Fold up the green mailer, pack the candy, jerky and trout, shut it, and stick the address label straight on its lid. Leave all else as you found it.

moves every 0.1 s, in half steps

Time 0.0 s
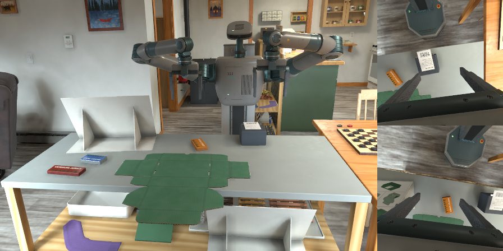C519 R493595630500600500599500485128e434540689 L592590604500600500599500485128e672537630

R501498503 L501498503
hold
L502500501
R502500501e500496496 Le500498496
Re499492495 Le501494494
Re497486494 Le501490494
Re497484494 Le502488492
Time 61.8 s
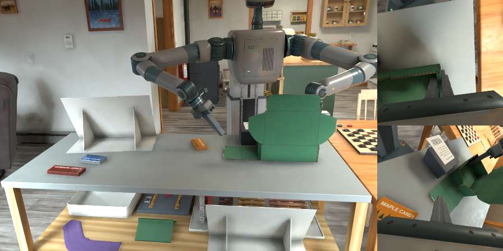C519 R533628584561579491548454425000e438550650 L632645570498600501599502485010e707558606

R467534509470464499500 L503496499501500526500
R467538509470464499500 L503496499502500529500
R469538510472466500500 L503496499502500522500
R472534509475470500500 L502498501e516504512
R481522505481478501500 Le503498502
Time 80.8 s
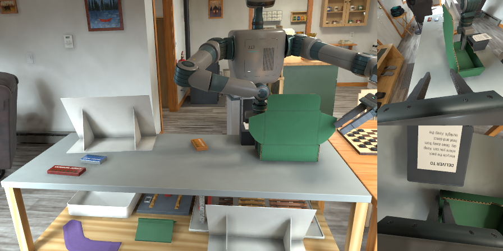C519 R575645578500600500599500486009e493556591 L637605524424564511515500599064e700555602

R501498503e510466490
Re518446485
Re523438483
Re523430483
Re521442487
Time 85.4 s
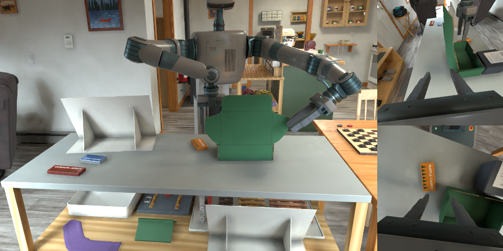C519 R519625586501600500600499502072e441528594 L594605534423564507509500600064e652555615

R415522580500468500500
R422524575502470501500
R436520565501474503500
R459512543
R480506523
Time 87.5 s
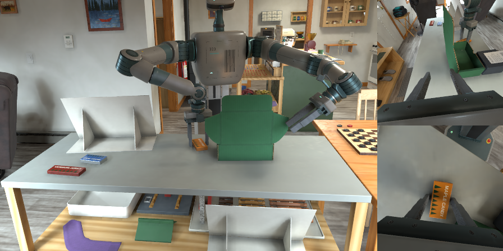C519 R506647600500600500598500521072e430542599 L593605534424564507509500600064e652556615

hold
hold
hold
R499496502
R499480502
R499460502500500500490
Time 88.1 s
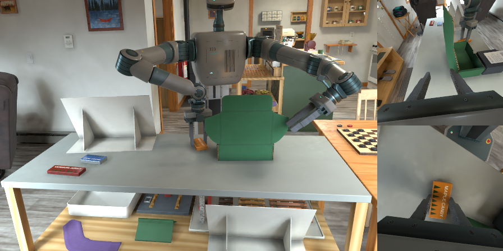C519 R506645599500600500598500521055e430541599 L593605534424564507509500600064e652556615

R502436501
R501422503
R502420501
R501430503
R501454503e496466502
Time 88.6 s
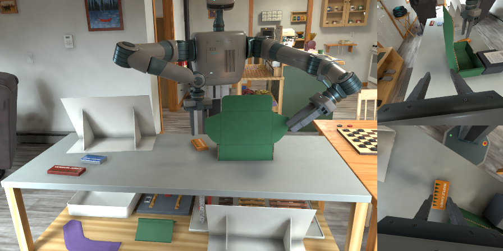C519 R506631599500600500598500521045e427533601 L593605534424564507509500600064e652556615

R501474503500500500503
hold
hold
hold
R502526501500498500524
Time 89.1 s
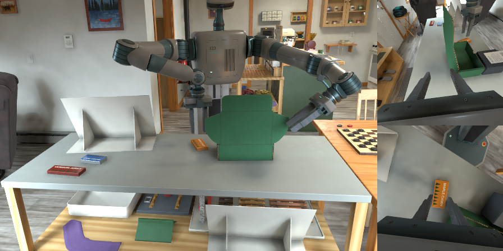C519 R506629600500600500598500521063e427530601 L593605534424564507509500600064e651555615

R503552499500496500500
R501572498
R500576500
R499568502
R501556503
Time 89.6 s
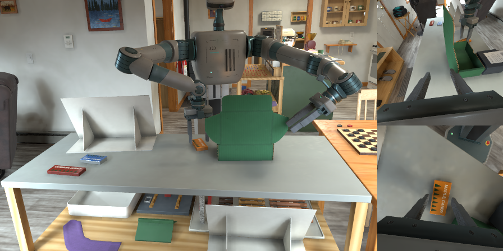C519 R506643599500600500597500523072e429539600 L593605534424564507509500600064e651555615

R501536503
hold
hold
hold
hold
R501498503500500500468
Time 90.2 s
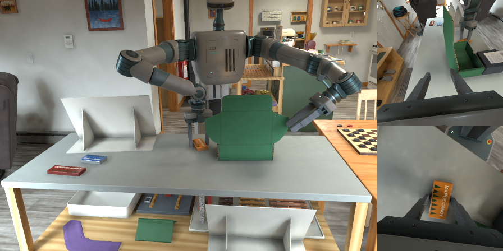C519 R506647599500600500597500523072e430542599 L593605534424564507509500600064e651555615

hold
hold
hold
R499488502e504486498
R499470502
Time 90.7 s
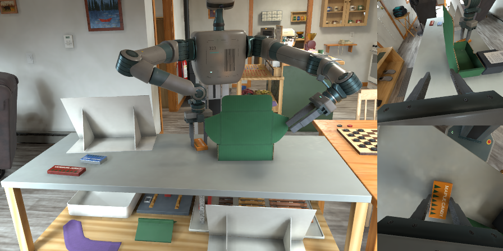C519 R506646599500600500597500523055e430542599 L593605534424564507509500600064e651555615

R500448500
R501430503
R501422503
R501422503
R499438502
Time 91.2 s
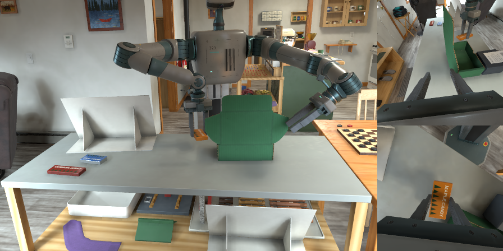C519 R506632599500600500597500523055e428534601 L593605534424564507509500600064e651555615

R501462503
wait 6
R501498503
hold
hold
R511494497500512500500
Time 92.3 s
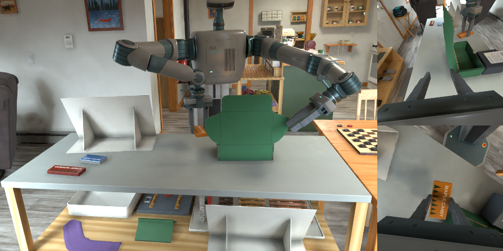C519 R506629599500600500597500523055e427531601 L593605534424564507509500600064e651555615

R524490491500526500500
R534486485500538500500e531496481
R539486483498544499500e540492479
R542484483498546499500
R542484483498546499500
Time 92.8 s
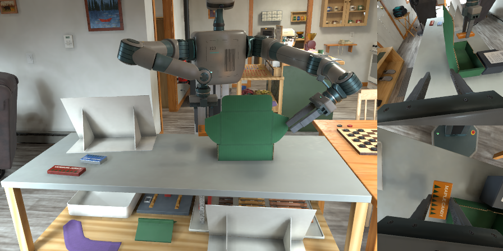C519 R513627596500600500600500498055e433530598 L593605534424564507509500600064e651555615

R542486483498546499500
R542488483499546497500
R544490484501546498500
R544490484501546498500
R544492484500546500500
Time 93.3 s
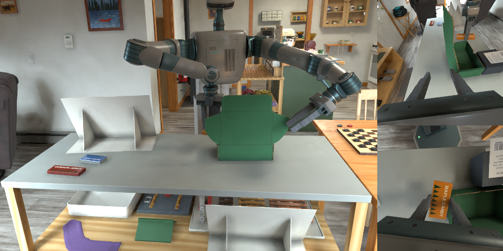C519 R522625592501600500593499462055e441530594 L593605534424564507509500600064e651555615

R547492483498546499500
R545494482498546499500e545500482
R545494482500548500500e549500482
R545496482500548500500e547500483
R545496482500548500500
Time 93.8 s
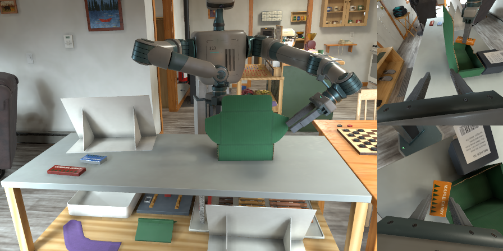C519 R531624588500600500577500436057e450530590 L593605534424564507509500600064e651555615

R547498483500546500500
R545498482500546500500
R545498482500546500500
R543498481498546499500
R543496481498546499500
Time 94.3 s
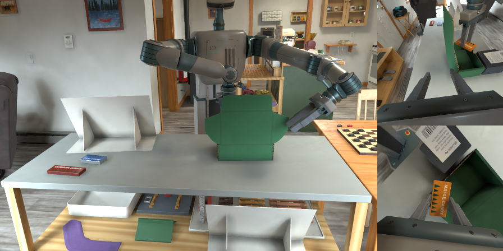C519 R540624584500600500552500414055e459531587 L593605534424564507509500600064e651555615

R543496481498546499500
R543498481500548500500
R543498481500548500500e549504491
R543498481500548500500e543502493
R541498480498546499500e545500494
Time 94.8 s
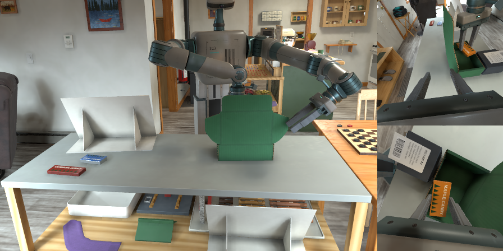C519 R550624579500600500516500401055e468532586 L594605534424564507509500600064e652555615

R538502482498546499500
R535510483498544499500
R528540488500532500500
R518572492500520500500
R509594496
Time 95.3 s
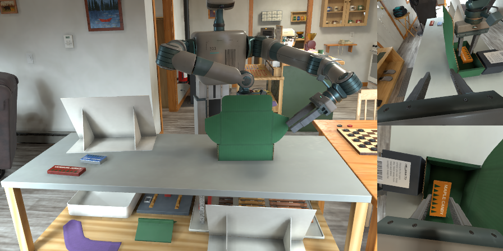C519 R556632576500600500492500400055e476535584 L594605534423564507509500600064e652555615

R503596499
R499578502
R499556502498500499511
R498530503
R501518503
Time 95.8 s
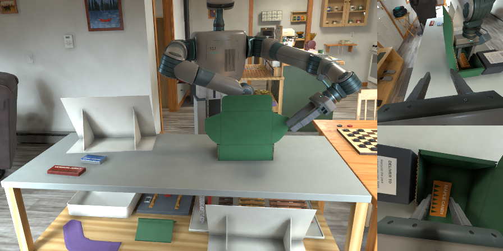C519 R557644576500600499491499400058e478545584 L593605535424564507509500600064e652555615

hold
R500510500
hold
R498490503
R495464504
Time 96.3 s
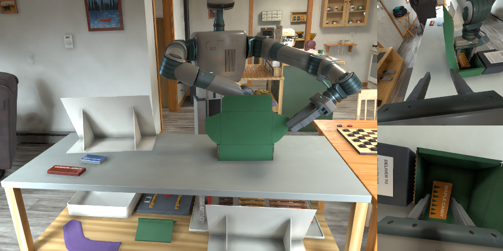C519 R557646576500600500491500400066e478546584 L594605534423564507509500600064e652555615

R489432503
R482398503e474434501 Le485500494
R468382507e459422504
R438396515499502502500
R406426520498504503500
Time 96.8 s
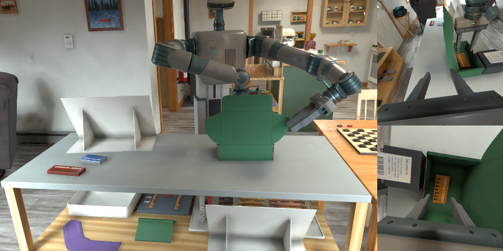C519 R550626577500600499491499400066e471534585 L594605534423564507509500600064e652555615

R378460520497506505500
R362482516496506507503
R357494508498506508500e386486534
R355498500499506506500e387488541
R356502494499504506500
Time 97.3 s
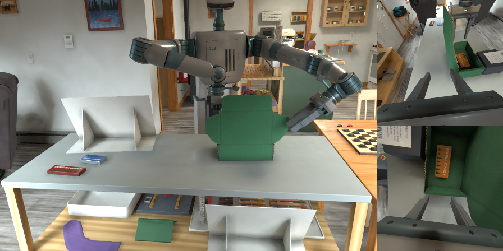C519 R522623578496600497487496401069e447528591 L593605534423564507509500600064e651555615

R356502487499504506500
R356502482499504506500
R357502476499504506500
R359504473499504506500e409502559
R358504470501504505500e415502560
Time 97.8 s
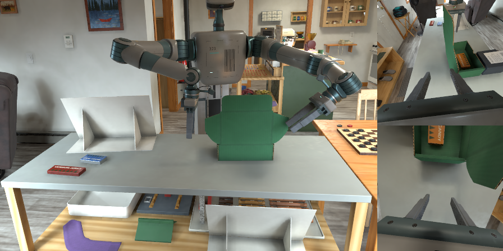C519 R493624574493600496484495401069e424529603 L593605534424564507509500600064e652555615

R360504466501504505500e422504559
R360504466501504505500e430504559
R361504465499504506500
R362502463
R362502463499502506500
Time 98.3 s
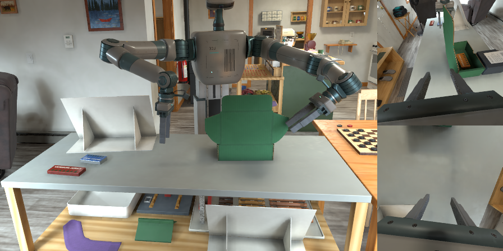C519 R464625566490599497482495402069e408530617 L593605534424564507509500600064e651555615

R362502460499502506500
R362504460501504507500e468506537
R362504460e472506533
R363502461499504506500e477506528
R362502463499504506500e483506522
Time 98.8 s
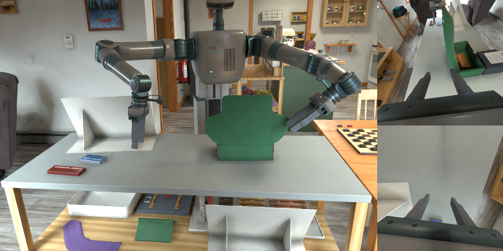C519 R435626557486599498480495402069e400531626 L593605534424564507509500600064e651555615

R362502463499504506500
R362500463499502506500
R362500463499502506500
R362500463498502508500
R361500465498504508500
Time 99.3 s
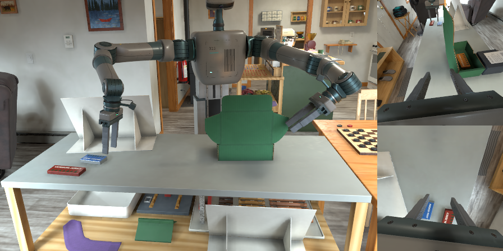C519 R406627549483599498478494403069e397534629 L593605534424564507509500600064e651555615

R360500466498504508500
R361500469498504508500e517512475
R365500471496504507500e520512470
R380498473496504507500
R402498478
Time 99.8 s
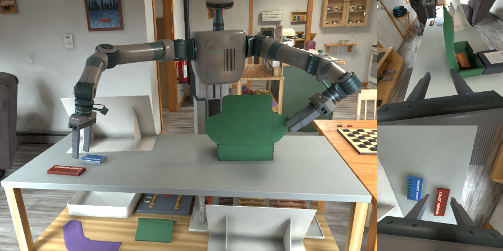C519 R378628542479598498476493403069e399536626 L593605534424564507509500600064e651555615

R438498488
hold
R491496500
hold
hold
hold
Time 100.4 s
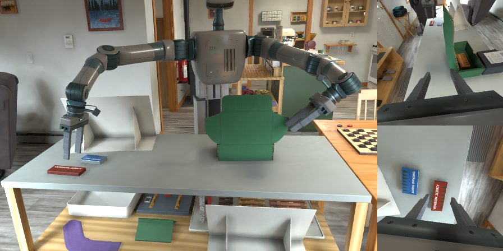C519 R372628541478598497475492403069e401538624 L593605534424564507509500600064e651555615

hold
R503496502
hold
R505494503
hold
R503496502
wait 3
R500522504
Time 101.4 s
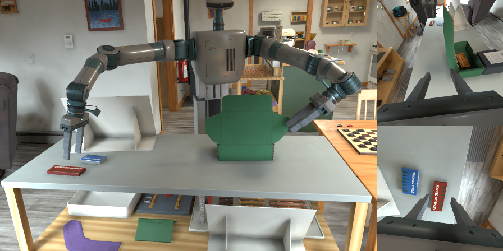C519 R373628541478598497475491403069e401537624 L593605534424564507509500600064e651555615

R497546505
R494568506
R494572503
R494566503
R495554504
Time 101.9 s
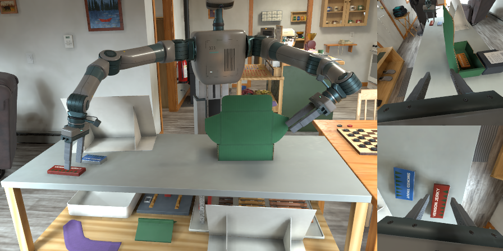C519 R371640541478598497475492403069e404544621 L593605534424564507509500600064e651555615

R498534503
R501516503
hold
hold
hold
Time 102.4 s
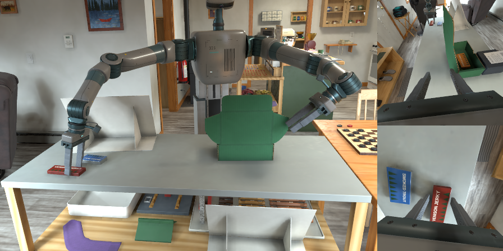C519 R371645541478598497475491403069e405547620 L593605534424564507509500600064e651555615

R502496504500500500470
hold
hold
hold
R501486503
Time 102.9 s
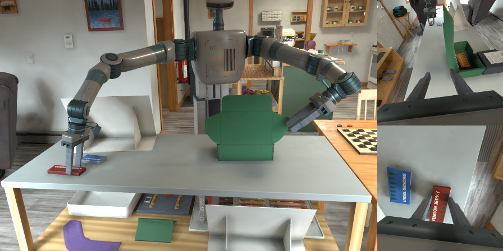C519 R371645541478598497475492403054e405547620 L593605534424564507509500600064e651555615

R501468503
R503446502
R508428502
R511420504
R513422505
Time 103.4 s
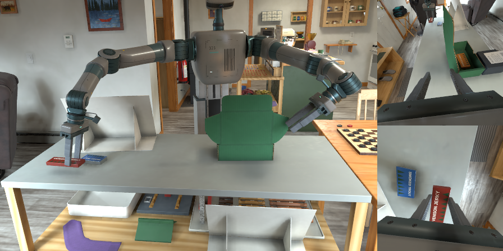C519 R372634541478598497475491403054e402542623 L593605534424564507509500600064e651555615

R513438505
R509460505
hold
hold
hold
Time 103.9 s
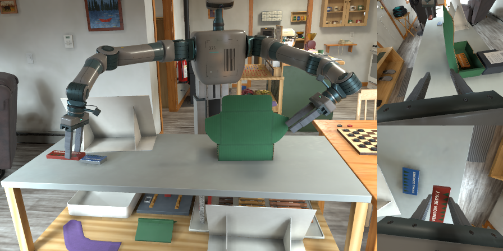C519 R373628541478598497475492403054e400538625 L593605534424564507509500600064e651555615

R527494509
R556492516e497486505
R591490522499498502500e490478513
R615486529502496501500
R631486533
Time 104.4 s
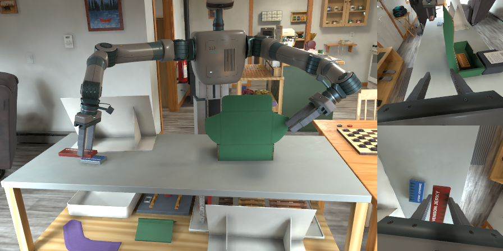C519 R387627544477597497477491403054e398535628 L593605534424564507509500600064e651555615

R636488536
R639490538501498498500
R638488540501498498500
R638488540501498498500e514484483
R637488542501498498500
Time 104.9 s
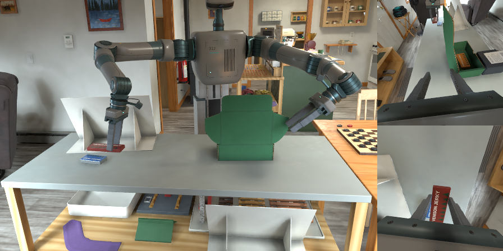C519 R415625552478597496478491403054e398532629 L593605534424564507509500600064e651555615

R637490542
R638490544
R636492543501498498500
R635492545e542488450
R635492545
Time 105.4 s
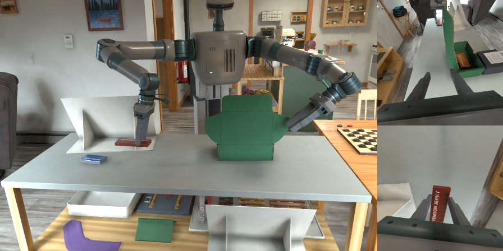C519 R443624560478597496479491403054e402530623 L593605534424564507509500600064e651555615

R637492546500498500500
R637494546
R636494543
R636494543501498498500e575490432
R635496542e580490433
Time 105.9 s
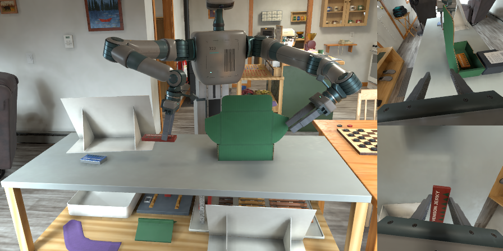C519 R471623569478597496480491402054e414528611 L593605534424564507509500600064e651555615

R636494541e590490431
R637496539501498498500e596496433
R638496537e605500433
R639498535501496498500e613502435
R639498531e623504439
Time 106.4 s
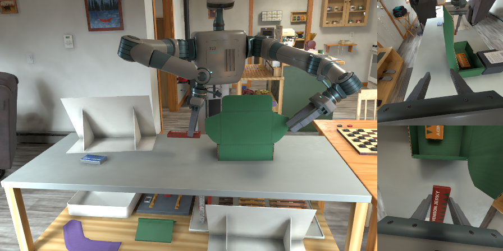C519 R499623576478598496482492402054e434526598 L593605534424564507509500600064e651555615

R639498526503496499500e627506443
R640498520503496499500e630506450
R641498516504494498500
R639498510504494498500
R639500506505494499500
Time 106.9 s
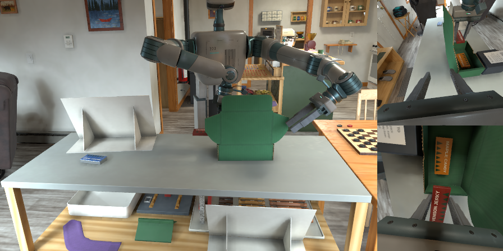C519 R528623579479598498485495401054e460527588 L593605534424564507509500600064e652555615

R640498497505492499500
R637504490507492499500
R626522485505492499500
R607544483505492499500
R569568489
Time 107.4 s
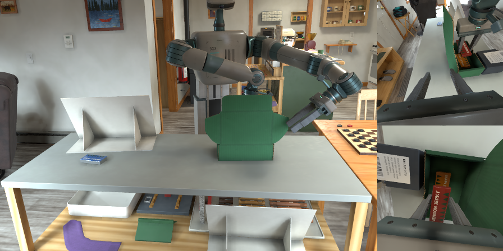C519 R554627576478598502490500400054e487533584 L594605534423564507509500600064e652555615

R535582495e543556501
R510578499e518552501
R498558499499500497511e513538501
R497534501
R499514502
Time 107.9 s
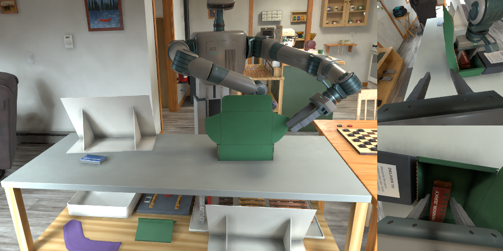C519 R557640576479598502491500400065e493542584 L593605534424564507509500600064e652555615

hold
R496496502
R494470503
R486440504
R471410506498500499500
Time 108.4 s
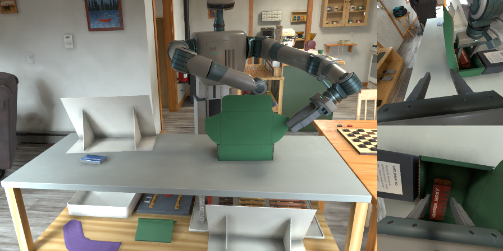C519 R556635576479598502491500400065e491540584 L594605534423564507509500600064e652555615

R449400512498502499503
R418422518498504496500
R390458523497506494500
R373486522495508493500
R363500518495508493503e355490523
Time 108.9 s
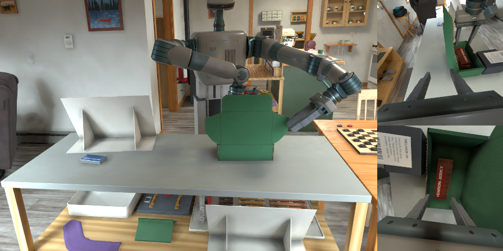C519 R540624579483598500488498401068e471530585 L594605534423564507509500600064e652555615

R362504511497508494500
R363504507499508495500
R364504501499508495500
R361504497499508495503
R362504492499508495500e367504564
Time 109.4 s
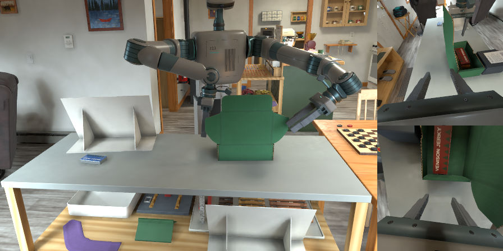C519 R512624579488599498483496402074e441530594 L593605534423564507509500600064e651555615

R361504490500508496500e375504569
R363504486500506496500e381504575
R364504484500506496500e388508579
R365504483500506496500e399512580
R365502483500506496500e408508581
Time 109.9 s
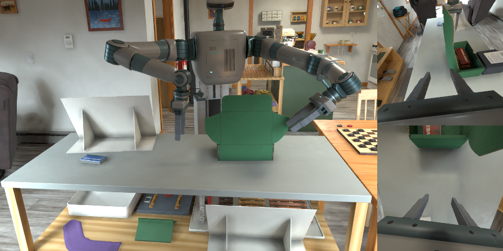C519 R481626576492600499477497403074e415531610 L593605534424564507509500600064e651555615

R363504482500506496500
R363502482
R363504482499504497500
R365502483499504497500
R365502483501506498500
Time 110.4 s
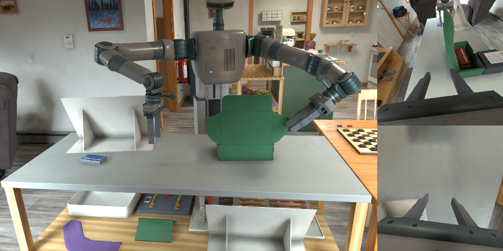C519 R452627571496600499474498403074e399533628 L593605534424564507509500600064e651555615

R364502484501506498500
R364502484501504498500e467504555
R365502487499504497500
R364502489499504497500
R364502492499504497500
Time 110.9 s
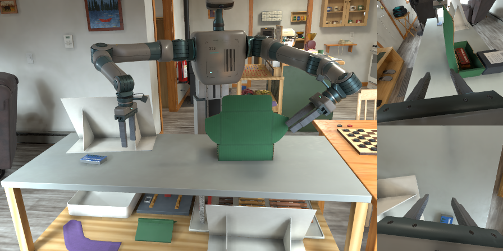C519 R427628568498600500471500404074e390535641 L593605534424564507509500600064e651555615

R362502495501504498500
R363502498500504500500
R363500502498504499500
R365502506
R379502509498504499500
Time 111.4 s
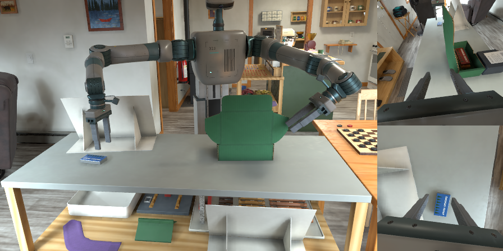C519 R395629567500600500469500405074e386538649 L593605534424564507509500600064e651555615

R401500508e496502507
R437498505e500498500
R468498504e502498497
Re501498494
hold
